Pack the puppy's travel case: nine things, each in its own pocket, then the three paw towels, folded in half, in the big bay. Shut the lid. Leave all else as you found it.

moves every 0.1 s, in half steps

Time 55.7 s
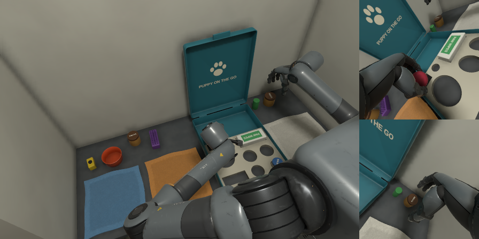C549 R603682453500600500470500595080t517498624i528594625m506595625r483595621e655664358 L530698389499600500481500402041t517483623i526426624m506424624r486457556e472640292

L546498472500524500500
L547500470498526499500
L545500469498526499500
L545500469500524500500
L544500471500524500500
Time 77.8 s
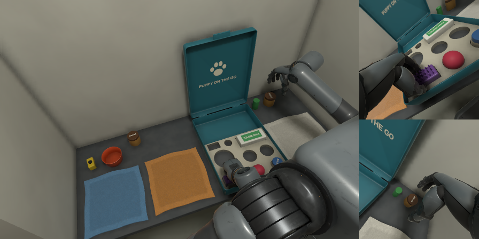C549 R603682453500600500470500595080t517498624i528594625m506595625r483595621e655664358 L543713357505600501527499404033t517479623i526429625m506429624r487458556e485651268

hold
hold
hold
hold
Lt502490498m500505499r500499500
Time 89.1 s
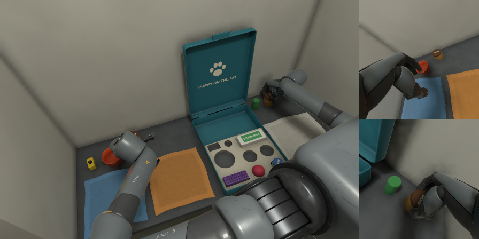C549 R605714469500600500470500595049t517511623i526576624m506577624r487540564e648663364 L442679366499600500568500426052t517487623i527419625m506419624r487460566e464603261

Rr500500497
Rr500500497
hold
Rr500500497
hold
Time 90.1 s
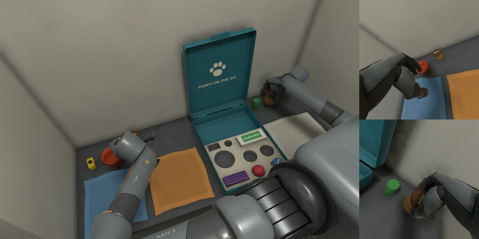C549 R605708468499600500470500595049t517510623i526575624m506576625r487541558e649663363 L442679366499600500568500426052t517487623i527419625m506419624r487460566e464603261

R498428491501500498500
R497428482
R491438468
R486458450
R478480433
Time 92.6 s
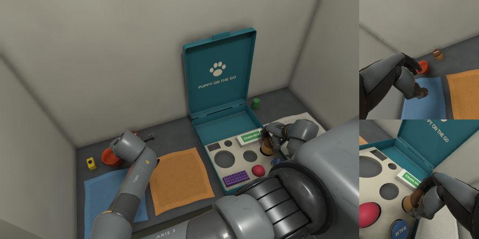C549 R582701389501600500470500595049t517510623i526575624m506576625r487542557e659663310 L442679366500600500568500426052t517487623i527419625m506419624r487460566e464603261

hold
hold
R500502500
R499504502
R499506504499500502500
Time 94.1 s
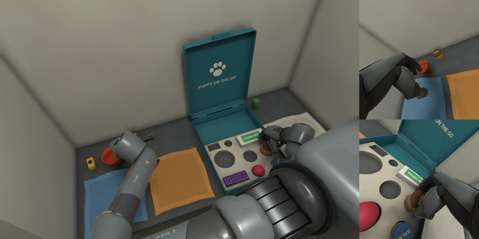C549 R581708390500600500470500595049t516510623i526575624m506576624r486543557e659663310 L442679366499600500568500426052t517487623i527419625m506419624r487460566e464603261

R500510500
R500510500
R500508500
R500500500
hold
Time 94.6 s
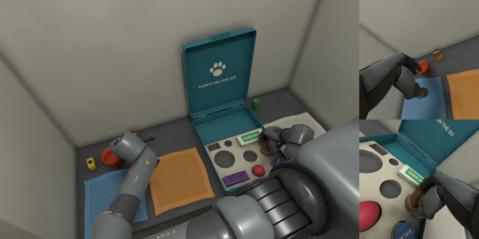C549 R581709390500600500470500595049t516510623i526575624m506576624r486543557e659663310 L442679366499600500568500426052t517487623i527419625m506419624r487460566e464603261

R500500500t502515499i500494499
hold
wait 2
Rt501513500i500495500m500494499
Rt501505500i500498500m500497500
Rt500499500i500501500m500501500
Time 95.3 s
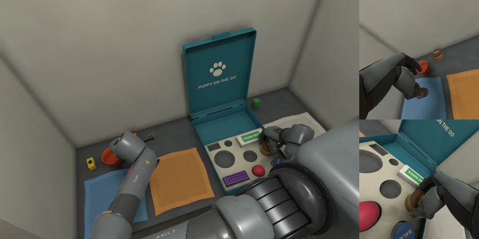C549 R581709390500600500470500595051t516509624i526576625m506577624r486543557e659663310 L442679366499600500568500426052t517487623i527419625m506419624r487460566e464603261

Rt500499500
Rt500498500i500502500m500502500
Rt500498500i500502500m500502500
Rt500496500i500505500m500505500
Rt500496500i501509500m500508500r500498504
Rt500499500m500507500r500497506
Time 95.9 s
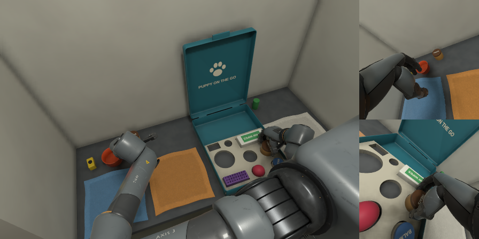C549 R581709390500600500470500595061t516505624i527581625m506582624r487542558e659663310 L442679366499600500568500426052t517487623i527419625m506419624r487460566e464603261

Rt501501500r500498507
Ri500502500r500499506
Rr500500504
Rt500501500
hold
Rm500501500
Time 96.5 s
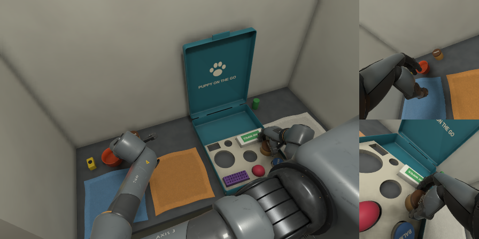C549 R581709390500600500470500595064t517506624i527586625m506586624r487540566e659663310 L442679366499600500568500426052t517487623i527419625m506419624r487460566e464603261

hold
R500492500
R500480500
R500466500
R500454500
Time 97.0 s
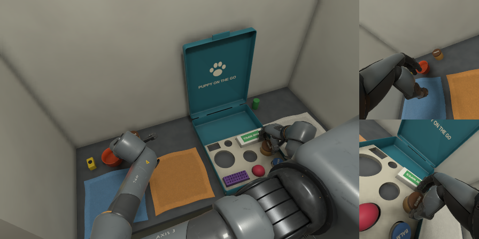C549 R581703390500600500470500595064t517506624i527586625m506587624r487540566e659664310 L442679366499600500568500426052t517487623i527419625m506419624r487460566e464603261

R502446507
R504442516t500502500i500498500m500498500
R509454534501498498500t500505500i500495500m500495500
R515474555
R518488572500500500500i500498500m500499500
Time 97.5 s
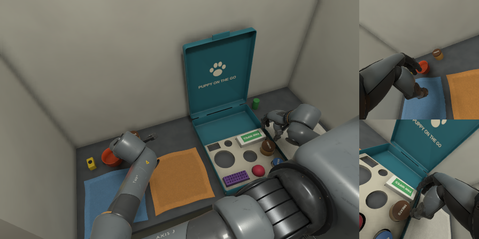C549 R584692399500600500469500595056t517510624i527582625m506583624r487540566e656666316 L442679366500600500568500426052t517487623i527419625m506419624r487460566e464603261

R520496581t500501500i500499500m500499500
R521500583t500502500i500498500m500499500
R523500584t500507500i500496500m500496500r500500499
R523500584t500501500i500501500m500499500r500500501e499502560
R523500584t500499500i500502500e500500563
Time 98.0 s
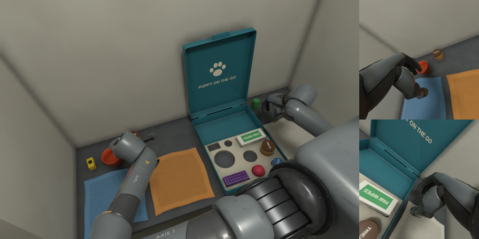C549 R589692422500600500469500595050t517514624i527581625m506581624r487540566e654668332 L442679366499600500568500426052t517487623i527419625m506419624r487460566e464603261

R521500583i500502500r500500501
R517500582
R505502581
R494504582
R484506583
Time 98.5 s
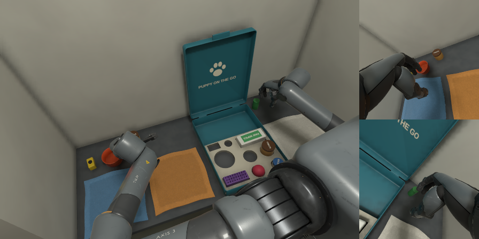C549 R591692442500600500470500595053t517512624i527582625m506581624r487540567e650667349 L442679366499600500568500426052t517487623i527419625m506419624r487460566e464603261

R478508581
R478510575
R479514565
R485526544
R492538521
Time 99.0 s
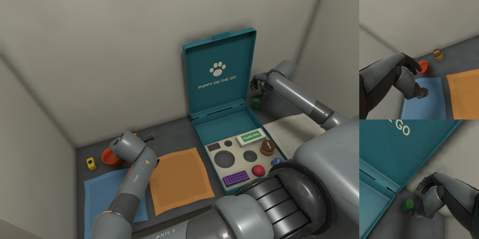C549 R585698462500600499470501595054t517512624i527582625m506582624r487540567e642664364 L442679366499600500568500426052t517487623i527419625m506419624r487460566e464603261

R498538506
R500530500
R501518498
hold
hold
hold
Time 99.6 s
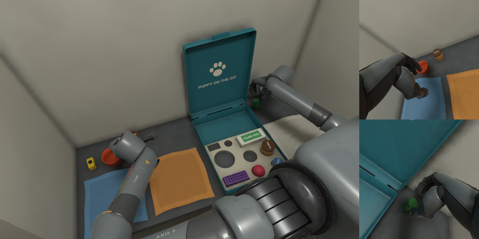C549 R585703462500600500470500595054t517512624i527582625m506582624r487540567e641664363 L442679366500600500568500426052t517487623i527419625m506419624r487460566e464603261

R500504500
R500510500
R500518500
R500522500
R500526500
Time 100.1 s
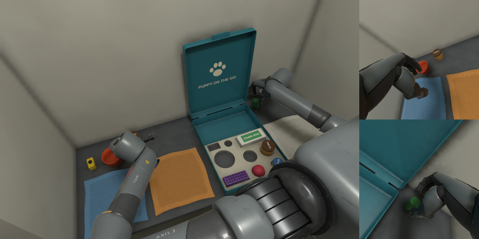C549 R585707462500600500470500595054t517512624i527582625m506582624r487540567e641665363 L442679366500600500568500426052t517487623i527419625m506419624r487460566e464603261

R500530500
R502528499
R502524499501502498500
R500518500
R499512502
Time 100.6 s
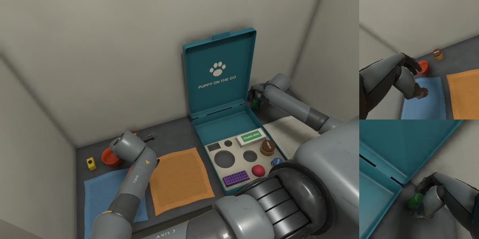C549 R585713462501600500470500596054t517512624i527582625m506582624r487540567e640665362 L442679366499600500568500426052t517487623i527419625m506419624r487460566e464603261

R500506500
hold
hold
hold
Rt500505500i500495500m500495500
hold
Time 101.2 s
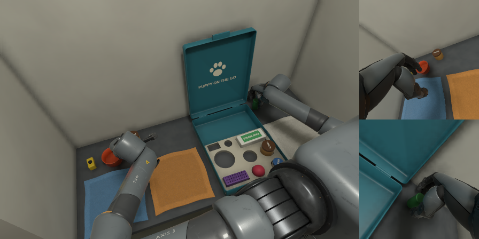C549 R585714462501600500470500596049t517514624i527579625m506579624r487540567e640665362 L442679366499600500568500426052t517487623i527419625m506419624r487460566e464603261

Rt500505500i500495500
Rt500504500i500495500m500496500
Rt500504500i500495500m500496500
Rt500504500i500495500m500496500
Rt500504500i500495500m500496500
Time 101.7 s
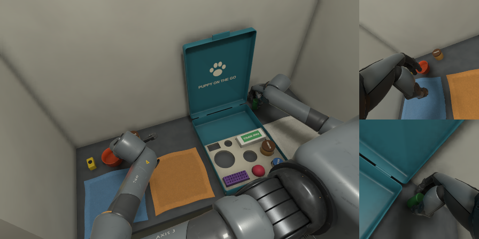C549 R585714462501600500470500596037t517519624i526573625m506573624r487540567e640665362 L442679366499600500568500426052t517487623i527419625m506419624r487460566e464603261

Rt500504500i500495500m500496500
Rt500504500i500495500m500496500
Rt500505500i500495500m500496500
Rt500505500i500495500m500496500
Rt500499500i500499500m500496501
Rt500502499i500498499m500499500
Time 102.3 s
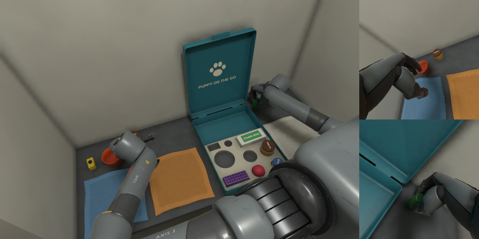C549 R585714462501600500470500596027t517523624i525566625m506567625r487540567e640665362 L442679366499600500568500426052t517487623i527419625m506419624r487460566e464603261

Rt501507498i500496499m500499499r500500499
Rt501512497i500495498m500498498r500500497
Rt501509498i500496499
Rr500500497
Ri500495499r500500497
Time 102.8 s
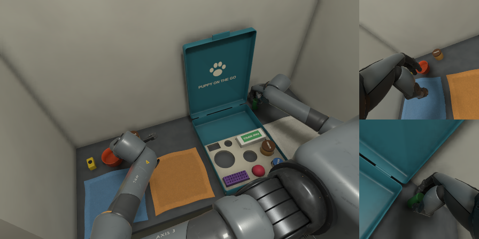C549 R585714462501600500470500596025t517525623i525566625m506567624r487540564e640665362 L442679366500600500568500426052t517487623i527419625m506419624r487460566e464603261

Rr500500497
hold
Rm500497499r500500497
hold
Rt500508499r500501497
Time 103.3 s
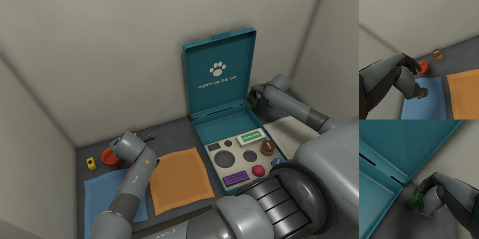C549 R585714462501600500470500596025t517525623i525566625m506567624r487540559e640665362 L442679366499600500568500426052t517487623i527419625m506419624r487460566e464603261

R500494500t500509499
R501484498m500496499r500501498
R501470496t501509498r500501499
R501456496i500494499r500501499
R502444494r500501499
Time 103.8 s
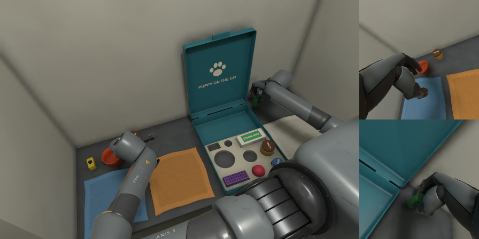C549 R586706461500600500470500596025t516525623i525566625m506567624r487542557e641665362 L442679366499600500568500426052t517487623i527419625m506419624r487460566e464603261

R503434490499498502500
R502436478
R503444461e519502485
R503460442t502510498
R501476427
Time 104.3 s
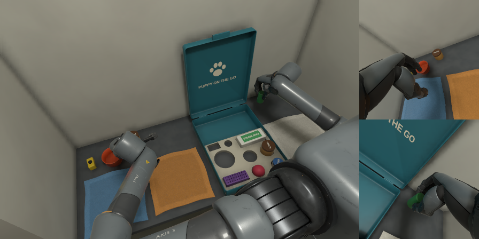C549 R586692451500600500470499595025t517525623i525566625m506567624r486542556e645666358 L442679366500600500568500426052t517487623i527419625m506419624r487460566e464603261

R495488419
R484492422
R467496428
R448498436
R438500442
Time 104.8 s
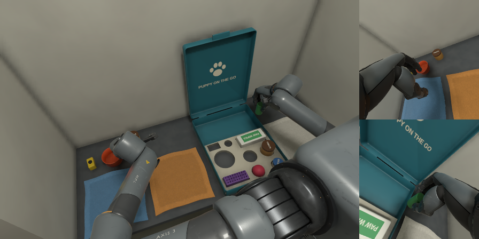C549 R578690431500600500470499595025t517525624i525566625m506567624r486542556e645669345 L442679366499600500568500426052t517487623i527419625m506419624r487460566e464603261

R433500445
R431500446e482502503
R431500446e491500516
R433500446e484500512
R433500446e484498520
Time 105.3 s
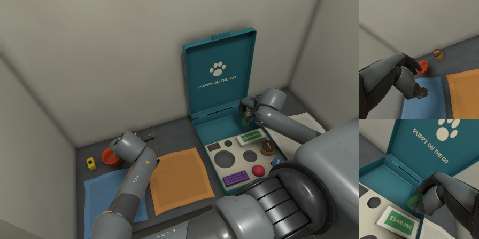C549 R559690416500600500470500595025t517525624i525565625m506567624r486542556e640670345 L442679366499600500568500426052t517487623i527419625m506419624r487460566e464603261

R431500444e479498521
R433500445e477496529
R438504450e474496524
R449516460e480494523
R465528471e492494521
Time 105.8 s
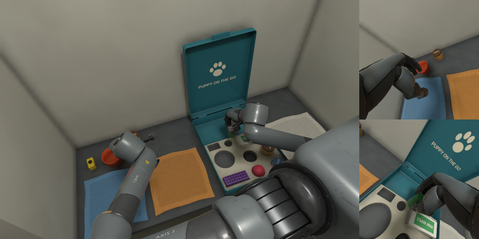C549 R543693403500600500470499595025t517525624i525565625m506567624r486542556e634669352 L442679366499600500568500426052t517487623i527419625m506419624r487460566e464603261

R483538487e502498509
R495540496t500509498i500496499e505500497
R501534498t500507499i500497499e506500495
R502522499
R502510501
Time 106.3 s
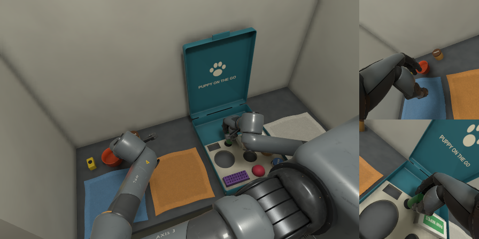C549 R542701401500600500470500595025t517525624i525565625m506567624r486542556e635669352 L442679366499600500568500426052t517487623i527419625m506419624r487460566e464603261

hold
hold
hold
R498502499
R496506499
R494508498
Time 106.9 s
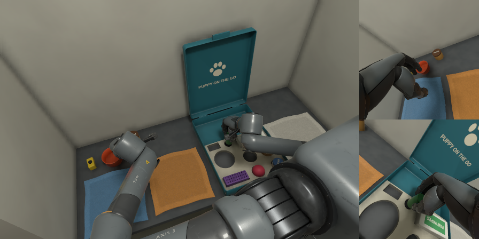C549 R541702401499600500470500595025t517525624i525565625m506567624r486542556e635669352 L442679366499600500568500426052t517487623i527419625m506419624r487460566e464603261

R494508498
R496510499
R498510499
R500510500
R500510500
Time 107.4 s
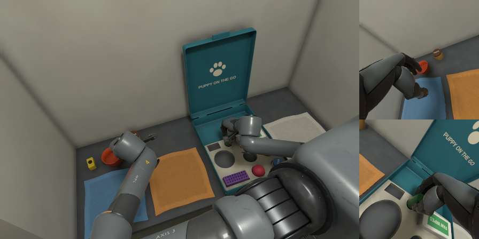C549 R540705401500600500470500595025t517525624i525565625m506567624r486542556e634669352 L442679366499600500568500426052t517487623i527419625m506419624r487460566e464603261

R500512500
R501512498
R501510498
R500510500
R500510500
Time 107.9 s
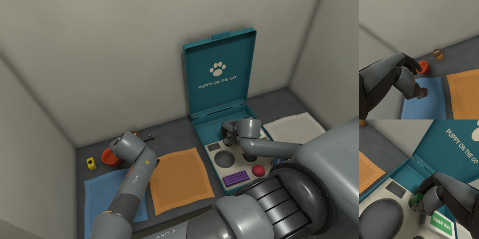C549 R540708401499600500470500595025t517525624i525565625m506567624r486542556e635669352 L442679366499600500568500426052t517487623i527419625m506419624r487460566e464603261

R500510500
R502512501499500498500
R500498500500500500500t500510498
R500496500500500500500
Rm500495498
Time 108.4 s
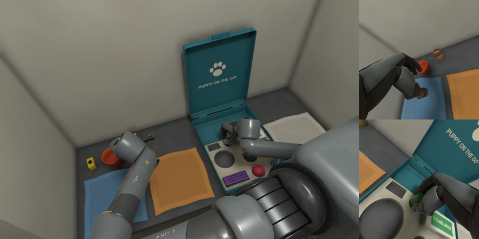C549 R540708401500600500470500595025t516525624i525565624m506568624r486542556e635669351 L442679366500600500568500426052t517487623i527419625m506419624r487460566e464603261

Rt501509498i500496499
hold
hold
Rt500505499i500498500m500497499
Rt500501500i500499500m500499500
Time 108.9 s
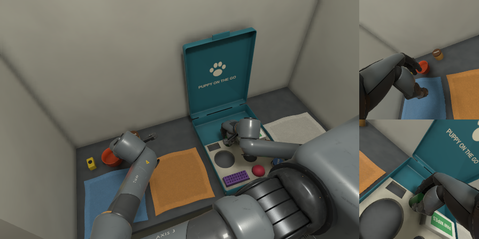C549 R540708401500600500470500595025t516525624i525565625m506568624r486542556e635669351 L442679366500600500568500426052t517487623i527419625m506419624r487460566e464603261

R502500501t500499500i500501500m500501500
Rt500498500i500502500m500502500
Rt500498500i500503500m500502500
R500500500t500498500i500503500m500503500
Rt500493500i501509500m500508500r500499503
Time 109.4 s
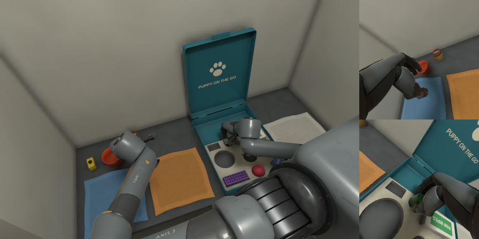C549 R541708401500600500470500595032t516522624i526569625m506571624r486542556e635669351 L442679366499600500568500426052t517487623i527419625m506419624r487460566e464603261

Ri501509500m500506500r500499505
Rm500504500r500499505
Rt501499500r500499506
Rm500501500r500499505
Rr500499504
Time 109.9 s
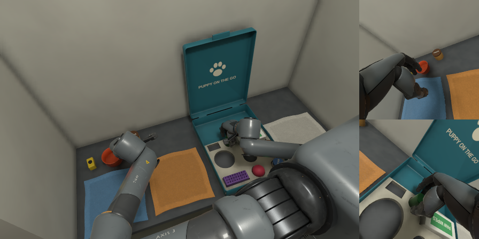C549 R541708401500600500470500595044t517516624i526577625m506577624r487541564e635669351 L442679366499600500568500426052t517487623i527419625m506419624r487460566e464603261

hold
Rr500500501
Rr500500501
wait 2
R500490500
R500478500
R500466500
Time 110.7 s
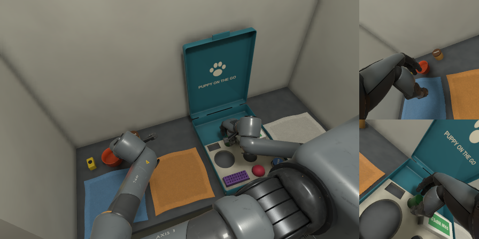C549 R541705401500600500470500595044t517517624i526577625m506577625r487540567e634669351 L442679366500600500568500426052t517487623i527419625m506419624r487460566e464603261

R500456500499502498500
R504446501
R512442502
R532450505
R552462507
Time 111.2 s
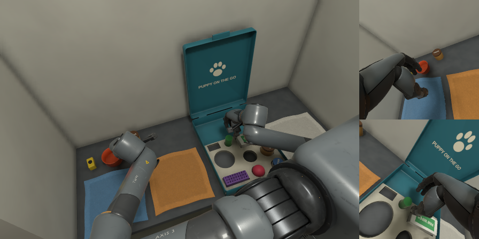C549 R545691402500600500471500596044t517517624i526577625m506577625r487540567e634669352 L442679366500600500568500426052t517487623i527419625m506419624r487460566e464603261

R567472507e554498495
R573478507e562494494
R575480508
R575480508
R576482510
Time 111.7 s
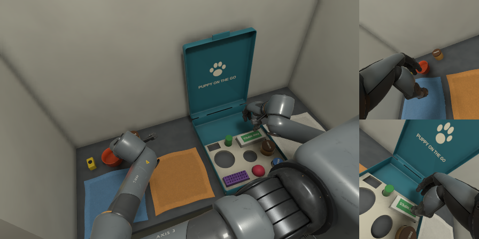C549 R566685404500600500470500596044t517517624i526577625m506577625r487540567e650667349 L442679366500600500568500426052t517487623i527419625m506419624r487460566e464603261

R576482510500500500500
R573482507
R569482508
R558484507
R546488506
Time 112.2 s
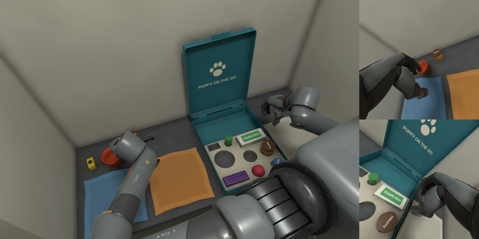C549 R584680406500600500470500595044t517517624i526577625m506577625r487540567e665663342 L442679366500600500568500426052t517487623i527419625m506419624r487460566e464603261

R534490504
R524494503
R514496502
hold
hold
hold
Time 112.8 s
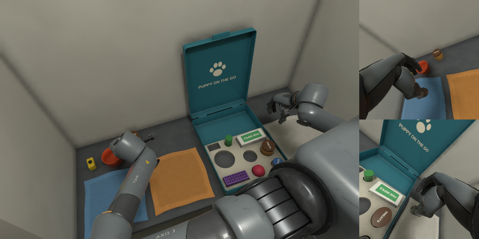C549 R589679407501600500470500595044t517517624i526577625m506577625r487540567e669661340 L442679366499600500568500426052t517487623i527419625m506419624r487460566e464603261

hold
L501500502 B500500501
R498500499 L503500503 B500500503
R494500500 L503500503 B500500505
R492500500500498500500 L503500505500502500500 B501500508
R492500500 L502500507 B501500509
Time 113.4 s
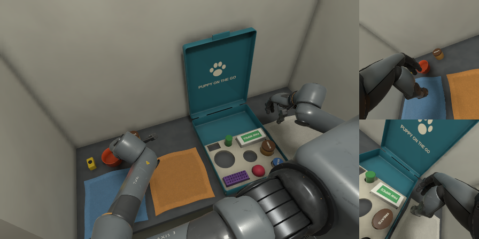C549 R586679407501600500469500595044t517517624i526577625m506577625r487540567e668662342 L441679365499600500568500427052t517487623i527419625m506419624r487460566e464603260

R494502500500498500500 L505500510500502500500 B501500510
R496500499 L511500514500504500500 B501500511
R496500499500498500500 L511500518500504500500 B501500513
R496500499 L511500520500504500500 B501500514
R496500501 L512500522500504500500 B501500515
